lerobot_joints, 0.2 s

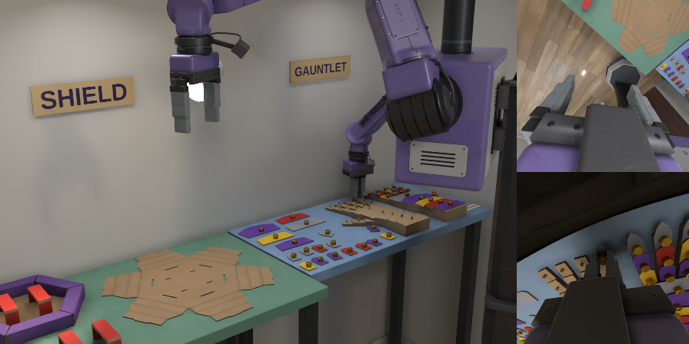R joints 94 68 33 69 -49 -50 37, 422 -584 26, 0 0 -100, -60 -80 0, 15. L joints 162 -15 -35 102 49 -86 -14, 445 382 467, 0 0 -100, 0 -100 0, 94. Torso joints 832. Base. Camera -135 1314 687, 42 -86 -28, -90 -44 -2
{"right_j1.pos": 94.0, "right_j2.pos": 67.9, "right_j3.pos": 33.2, "right_j4.pos": 68.7, "right_j5.pos": -49.2, "right_j6.pos": -49.6, "right_j7.pos": 37.5, "right_grip.pos": 15, "left_j1.pos": 161.6, "left_j2.pos": -15.5, "left_j3.pos": -35.4, "left_j4.pos": 101.8, "left_j5.pos": 49.3, "left_j6.pos": -86.5, "left_j7.pos": -13.9, "left_grip.pos": 100, "t1.pos": 831.9, "forward.pos": 0.0, "left.pos": 0.0, "turn_left.pos": 0.0}

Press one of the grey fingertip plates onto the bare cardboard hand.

{"right_j1.pos": 90.4, "right_j2.pos": 66.1, "right_j3.pos": 34.5, "right_j4.pos": 66.0, "right_j5.pos": -46.8, "right_j6.pos": -48.2, "right_j7.pos": 35.2, "right_grip.pos": 12, "left_j1.pos": 161.4, "left_j2.pos": -15.6, "left_j3.pos": -35.3, "left_j4.pos": 101.6, "left_j5.pos": 49.4, "left_j6.pos": -86.6, "left_j7.pos": -13.5, "left_grip.pos": 100, "t1.pos": 831.8, "forward.pos": 0.0, "left.pos": 0.0, "turn_left.pos": 0.0}
